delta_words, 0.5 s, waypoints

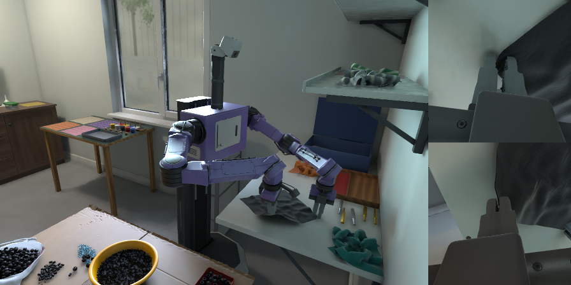R 235 575 867, 13 97 23, 48 -26 84, 2. L 445 638 933, -6 100 2, -91 -7 41, 11. Base. Camera 651, 1 33 94, 100 -2 0

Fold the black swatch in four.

R right 0 open 3 L left 10 down 1 away 5 tipaway 1 tipleft 2 close 6 B500500500
